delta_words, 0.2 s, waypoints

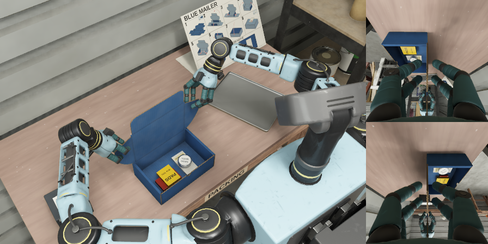R 40 990 896, -42 84 -35, 65 1 -76, 18, tips 19 -16 131, 19 17 131, -19 17 131, -19 -17 131. L -202 991 691, 41 84 36, -64 -1 76, 18, tips 19 17 131, 19 -17 131, -19 -17 131, -19 17 131. Base. Camera 1193, 0 78 63, 100 0 0

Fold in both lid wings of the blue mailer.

R right 0 close 7t500505500i500496500m500496500r500504500 L right 0 close 7t500496500i500505500m500505500r500494499
